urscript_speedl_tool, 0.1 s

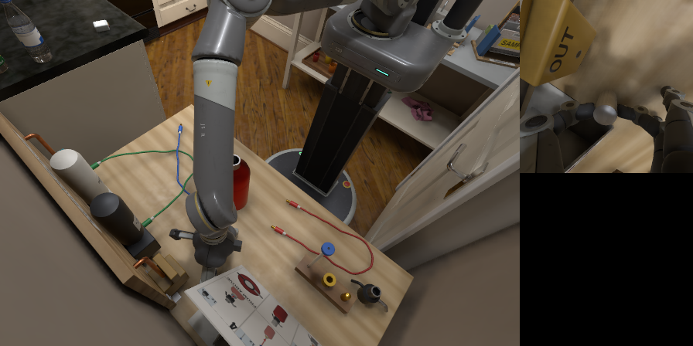R -60 756 186, -2 99 -12, 19 13 97, 31, tips 0 -29 157, 30 99 175, 0 25 160, -30 95 176. Camera 792, 7 84 54, 100 -8 0

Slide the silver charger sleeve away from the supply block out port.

speedl(in_tool([0.000, 0.000, 0.000, 0.00, 0.00, 0.00]), a=5)
rq_move(227)
set_thumb([0.000, -0.020, 0.010])
set_index([0.000, 0.000, 0.000])
set_middle([0.000, 0.040, 0.020])
set_ring([0.000, 0.000, 0.000])
